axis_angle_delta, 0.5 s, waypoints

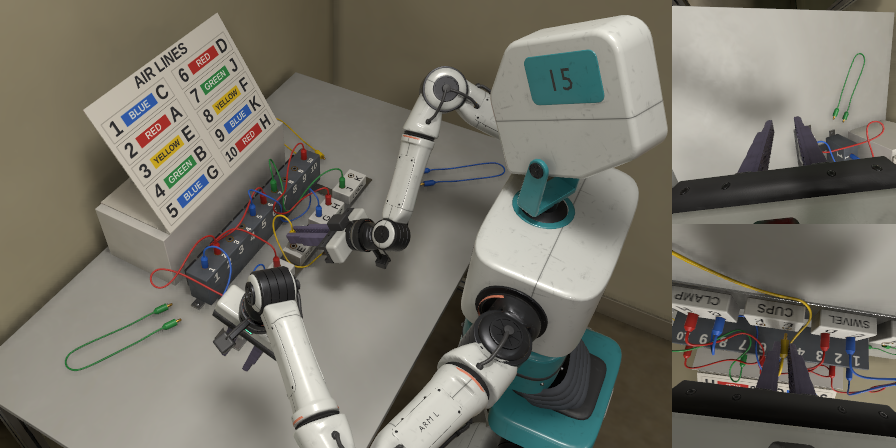R 559 16 77, 88 1 -47, -1 100 0, 13. L 449 375 157, 34 0 -94, 94 1 34, 36. Base. Camera -19 857 1173, 34 -60 -72, -87 -50 1

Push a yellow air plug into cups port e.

right position: 0.0 -0.1 -1.2; rotation: -0.33 0.74 -0.59 0.2; gripper: 0.0
left position: 0.0 0.0 0.0
